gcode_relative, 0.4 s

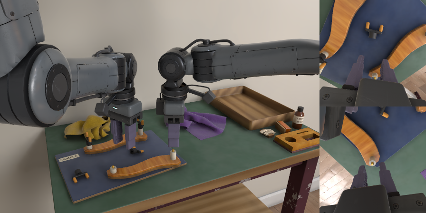R 287 -109 86, 0 0 -100, 87 -50 0, 28. L 350 10 78, 0 0 -100, -88 -47 0, 36. Base. Camera -294 222 480, 82 -41 -41, -44 -90 0

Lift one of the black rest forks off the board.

T1 G91 G1 X-0.4 Y0.2 Z5.2
T2 G91 G1 X21.1 Y-23.0 Z1.1 A0.0 B0.0 C-1.2 S35.5
